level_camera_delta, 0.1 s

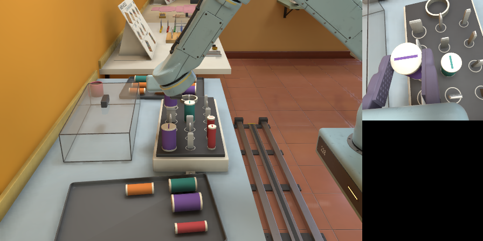R -14 349 959, 2 47 88, 100 -2 -1, 36. Base. Camera 514, 0 43 90, 100 0 0

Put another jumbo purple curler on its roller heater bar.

R500505500500500500490
